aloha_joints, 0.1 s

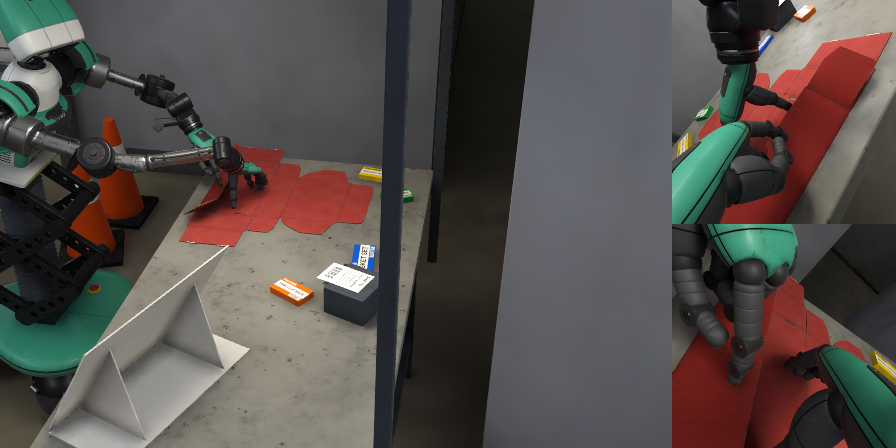R joints 83 6 -44 35 75 -74 -61, 690 -36 795, 4 2 -100, 24 97 3, 96, tips 14 -12 122, 21 106 124, 3 107 125, -13 107 122, -28 104 102. L joints 71 29 -60 103 41 -72 33, 576 4 824, 7 -3 -100, -87 48 -8, 0, tips 33 -78 94, 30 -106 123, 5 -40 64, -10 -38 59, -22 -38 54. Torso joints 153. Base. Camera 1364 -2209 2071, -16 84 -52, 98 18 0
[1.237, 0.507, -1.047, 1.790, 0.717, -1.255, 0.581, 0.00, 0.033, -0.078, 0.094, 0.030, -0.106, 0.123, 0.005, -0.040, 0.064, -0.010, -0.038, 0.059, -0.022, -0.038, 0.054, 1.456, 0.098, -0.761, 0.608, 1.309, -1.284, -1.073, 1.00, 0.014, -0.012, 0.122, 0.021, 0.106, 0.124, 0.003, 0.107, 0.125, -0.013, 0.107, 0.122, -0.028, 0.104, 0.102, 0.153, 0.000, 0.000, 0.000]

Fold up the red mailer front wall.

[1.250, 0.477, -1.060, 1.723, 0.732, -1.272, 0.564, 0.00, 0.033, -0.078, 0.094, 0.026, -0.123, 0.115, 0.005, -0.040, 0.064, -0.010, -0.038, 0.060, -0.022, -0.038, 0.054, 1.498, 0.027, -0.768, 0.427, 1.309, -1.267, -1.149, 1.00, 0.020, -0.008, 0.124, 0.021, 0.106, 0.124, 0.004, 0.111, 0.126, -0.013, 0.107, 0.122, -0.028, 0.105, 0.103, 0.150, 0.000, 0.000, 0.000]
